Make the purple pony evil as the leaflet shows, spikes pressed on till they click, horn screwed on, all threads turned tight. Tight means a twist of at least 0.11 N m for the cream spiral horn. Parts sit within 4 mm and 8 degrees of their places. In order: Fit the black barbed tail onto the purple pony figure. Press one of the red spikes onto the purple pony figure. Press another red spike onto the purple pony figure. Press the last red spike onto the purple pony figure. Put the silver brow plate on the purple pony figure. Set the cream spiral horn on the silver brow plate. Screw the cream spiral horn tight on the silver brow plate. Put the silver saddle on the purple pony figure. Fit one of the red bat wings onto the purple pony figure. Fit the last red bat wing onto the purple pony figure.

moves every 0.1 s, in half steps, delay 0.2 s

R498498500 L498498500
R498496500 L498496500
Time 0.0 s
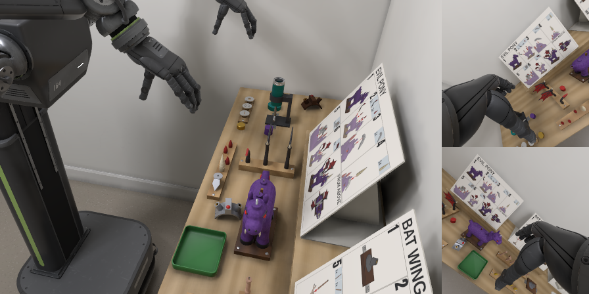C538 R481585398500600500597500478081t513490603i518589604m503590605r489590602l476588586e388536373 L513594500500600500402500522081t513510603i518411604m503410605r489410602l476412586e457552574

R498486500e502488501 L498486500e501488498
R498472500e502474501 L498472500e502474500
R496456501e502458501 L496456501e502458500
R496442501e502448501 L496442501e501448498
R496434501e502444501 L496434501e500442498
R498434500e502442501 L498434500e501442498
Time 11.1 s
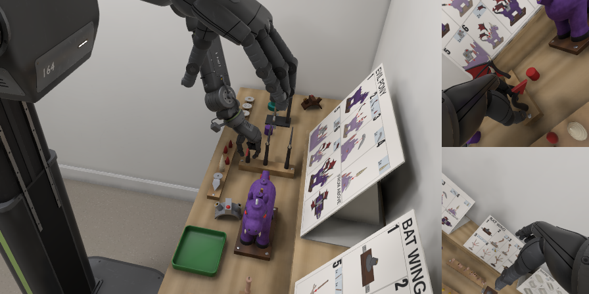C538 R507543336500600500597500476081t513490603i518589604m503590605r489590602l476588586e414493312 L527682477499600502403498525012t513477605i513443605m505463562r492466556l482467550e482576520

Lt500496500i500504500
Lt500496500i500505500
Lt500496500i501505500
Lt500498500
Lt500495498i501504498l500500499
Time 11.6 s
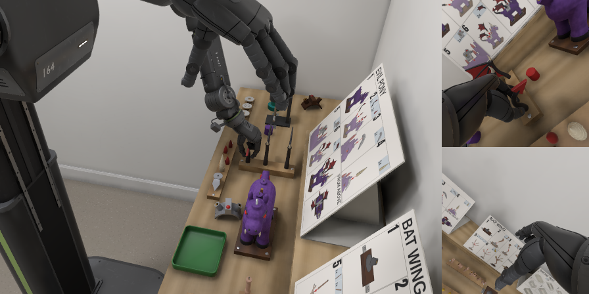C538 R507543336500600500597500476081t513490603i518589604m503590605r489590602l476588586e414493312 L527681477499600502403498525003t513471605i513448605m505463562r492466556l482467550e482576520

Lt501491497i501508497m500500498r500500497l500500498
Lt501488496i501511496m501500497l501500498
Ll501500498
Lm500500497r500500498l501500498
Lm500500497r500500498
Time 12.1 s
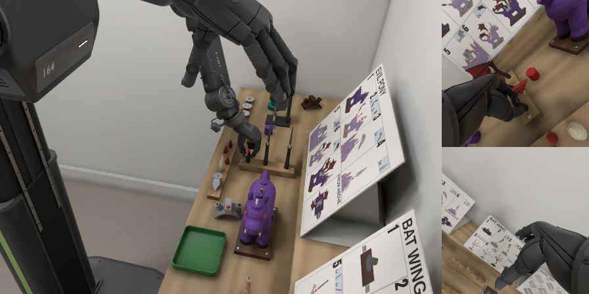C538 R507543336500600500597500476081t513490603i518589604m503590605r489590602l476588586e414493312 L527682477499600502403498525000t513470604i513450605m505463560r492466553l482467549e482576520

Lr500500498l500500498
hold
Lm500500497r500500498l500500498
L498500499
hold
Lm500500498r500499498l500499498
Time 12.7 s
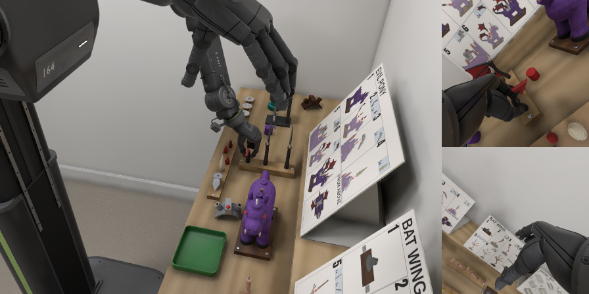C538 R507543336500600500597500476081t513490603i518589604m503590605r489590602l476588586e414493312 L527681477499600502403498525000t513470604i513451605m506463556r492466550l482467546e482576520

hold
hold
L498486501
L499472498498500501500m500499499r499499499l500499499
L504454491490500503500
L507446481482500503500
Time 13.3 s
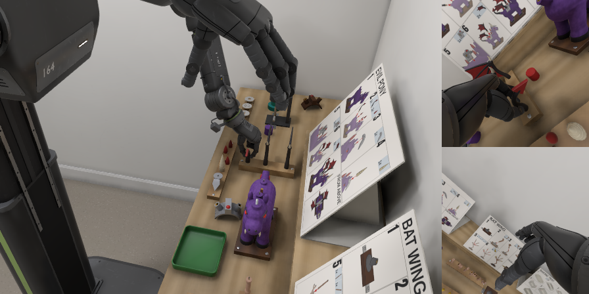C538 R507543336500600500597500476081t513490603i518589604m503590605r489590602l476588586e414493312 L527681477499600502403498525000t513470604i513450605m506463553r492465548l482466543e482576520

L512444468469498506500
L516444458459498509500
L518446452453498511500
L519448447451498509500
L519450447449498510500
